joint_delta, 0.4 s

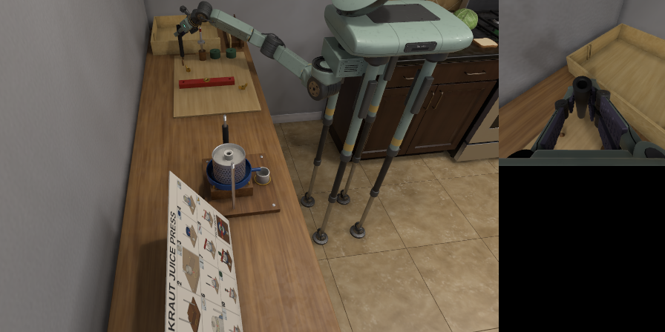R joints 66 93 -62 57 -131 71 32, 852 -549 161, 56 -55 -62, -70 -71 0, 20. Torso joints 611. Base. Camera 743 1206 907, -11 -69 -71, -99 15 1

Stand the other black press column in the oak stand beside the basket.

R504525513535520538506490 B500500500
